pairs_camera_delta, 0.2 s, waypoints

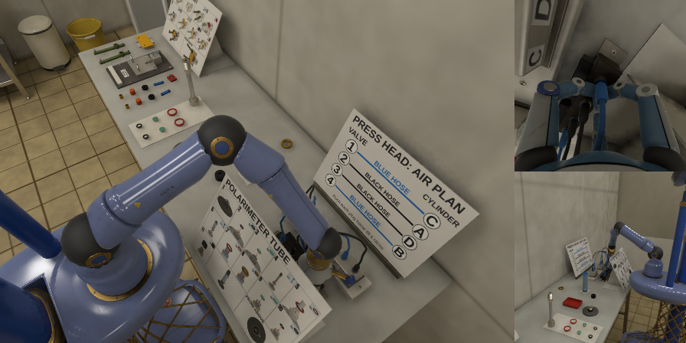R 150 306 937, 0 59 81, -82 46 -33, 2, tips 0 -13 131, 5 7 131, -6 1 131. Base. Camera 982, 0 -59 -81

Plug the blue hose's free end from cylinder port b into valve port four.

position x=+1 y=+2 z=+3 rotation rx=+0.0 ry=-0.2 rz=+0.1 grip=-1 thumb thumb_x=+0 thumb_y=-2 thumb_z=+2 index index_x=-1 index_y=-5 index_z=+2 middle middle_x=+0 middle_y=+2 middle_z=+2
